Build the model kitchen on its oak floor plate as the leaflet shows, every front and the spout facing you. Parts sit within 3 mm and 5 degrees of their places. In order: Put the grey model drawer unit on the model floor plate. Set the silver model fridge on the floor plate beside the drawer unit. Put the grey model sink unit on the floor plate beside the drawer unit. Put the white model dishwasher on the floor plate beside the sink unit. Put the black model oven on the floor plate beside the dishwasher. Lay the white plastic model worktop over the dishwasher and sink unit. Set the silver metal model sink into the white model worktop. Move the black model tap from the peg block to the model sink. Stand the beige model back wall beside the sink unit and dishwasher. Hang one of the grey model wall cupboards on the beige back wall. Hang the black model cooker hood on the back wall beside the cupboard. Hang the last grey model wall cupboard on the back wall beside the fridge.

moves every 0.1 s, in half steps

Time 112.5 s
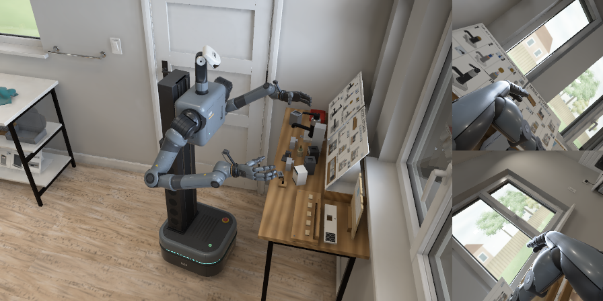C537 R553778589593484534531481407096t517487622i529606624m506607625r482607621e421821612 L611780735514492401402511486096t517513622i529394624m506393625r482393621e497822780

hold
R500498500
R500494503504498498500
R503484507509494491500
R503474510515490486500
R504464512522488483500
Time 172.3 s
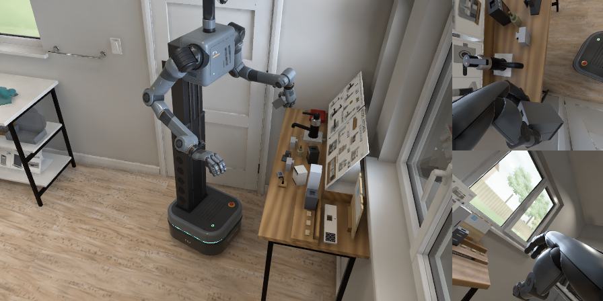C537 R498792592552570452551429452063t517507624i527586625m506586625r484586621e412755696 L595805777477570568443434549047t517490624i526426625m506427624r485427621e522765805

L499488477506472475500
L499488477504472473500
L501490478501474474500
L499490477501474474500
L499488477500474473500
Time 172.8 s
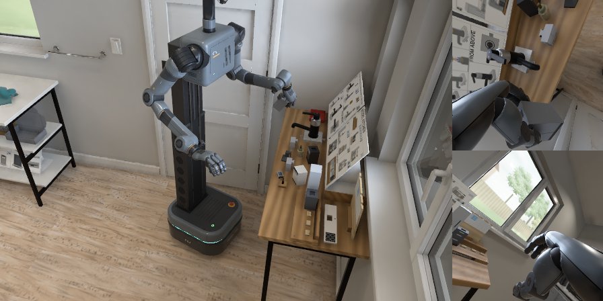C537 R498792592552570452551429452063t517507624i527586625m506586625r484586621e412755696 L595802771477573564418450528047t517490624i526426625m506427624r485427621e518767801

L500488476497474473500
L501488478497474473500
L499490477495476472500
L501490478494476471500
L499490477492476473500
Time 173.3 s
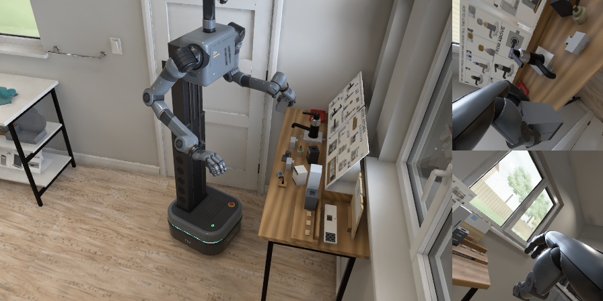C537 R498792592552570452551429452063t517507624i527586625m506586625r484586621e412755696 L595800765483581556404474509047t517490624i526427625m506427624r485428621e514768796

L499490477492476473500
L500490476492478473500e496500499
L501490478494480474500e508496513
L502492484495484477500e506498509
L501496491496490488500
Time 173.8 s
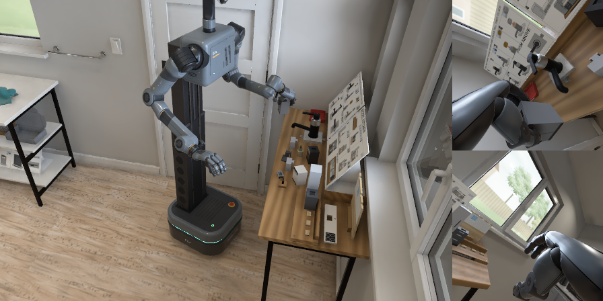C537 R498792592552570452551429452063t517507624i527586625m506586625r484586621e412755696 L595798759493587549400496491047t517490624i526427625m506427624r485428621e512768796

L500498497
L498498499500500500500
hold
hold
B500500497
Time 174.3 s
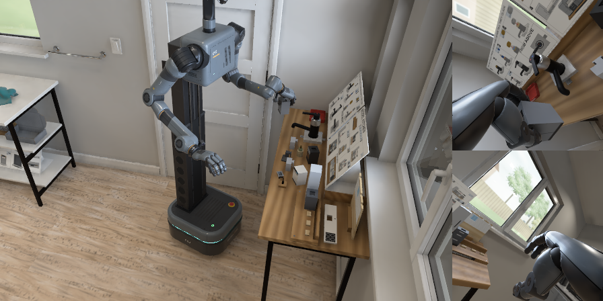C537 R498792592552570452551429452063t517507624i527586625m506586625r484586621e412755696 L595797758494588547401500489047t517490624i526427625m506427624r485428621e512769796

B500500491
B500500484
B500500477
R498500499 L500498497 B500500471
B500500466
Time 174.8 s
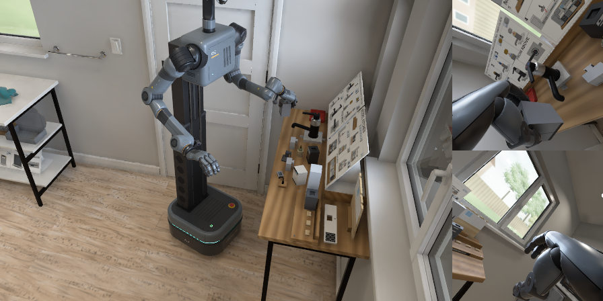C537 R489792591549570448548429449063t517507624i527586625m506586625r484586621e409755700 L596797750497588548400500495047t517490624i526427625m506427624r485428621e516769793

R497500500 B500500460
R497500500 B500500455
B500500449
B500500445
B500500440
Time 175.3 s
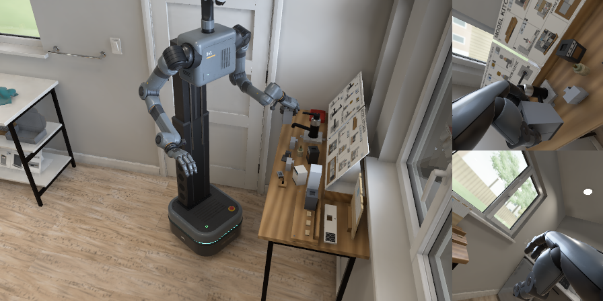C537 R466792590540570442540429442063t517507624i527586625m506586625r484586621e403755712 L597797731505588548401500510047t517490624i526427625m506427624r485428621e525769785

R498500499 B500500435
B500500430
L498500499 B500500427
R499500502 B500500424
B500500421
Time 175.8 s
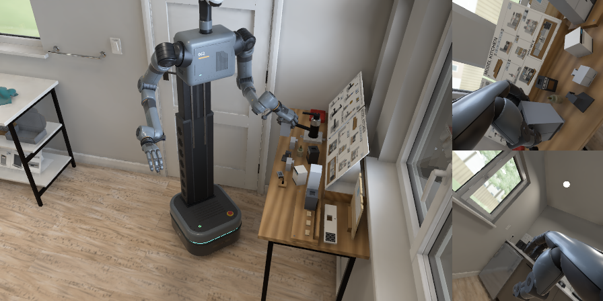C537 R424792598523570433522429433063t517507624i527586625m506586625r484586621e398755730 L590797697518588544407500537047t517490624i526427625m506427624r485428621e535769770

L500498500 B500500418
B500500415
B500500415
B499500413
B499500412
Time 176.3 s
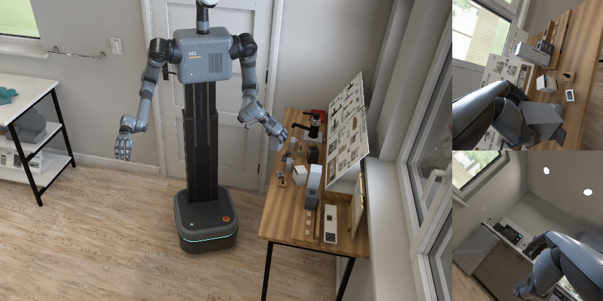C537 R384792620501570429501429430063t517507624i527586625m506586625r484586621e399754754 L571797663530588537423500564047t517490624i526427625m506427624r485428621e541769749

B500500412
B500500413
L498500499 B500500414
B500500414
L500498500 B500500416
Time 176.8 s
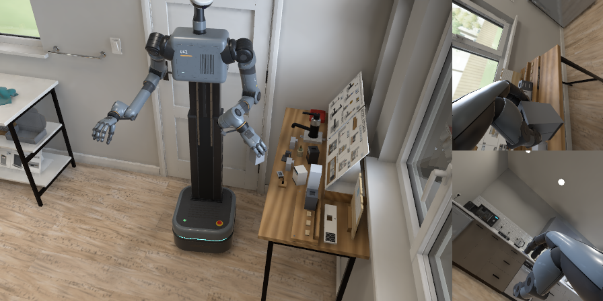C537 R350792654478570432478429433063t517507624i527586625m506586625r484586621e408754777 L542797636541588525447500585047t517490624i526427625m506427624r485428621e541769727

B500500419
B500500421
B500500423
B500500427
B500500433
